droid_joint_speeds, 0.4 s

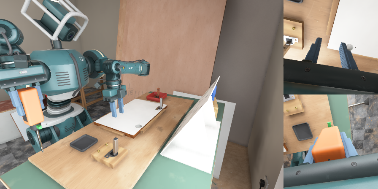R joints 110 76 -76 132 110 -107 60, 312 -290 253, 13 0 -99, 0 -100 0, 42. L joints 85 19 -80 110 83 -99 90, 387 13 131, 9 0 -100, 0 100 0, 41. Torso joints 357. Base. Camera 805 -474 430, -48 82 -32, 86 51 -1

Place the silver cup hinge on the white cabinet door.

[0.01, 0.00, 0.00, 0.00, 0.01, -0.01, 0.00, 0.71, 0.06, -0.72, -0.05, -1.06, -0.07, 0.08, -0.34, 0.63, -0.003, 0.000, 0.000, 0.000]
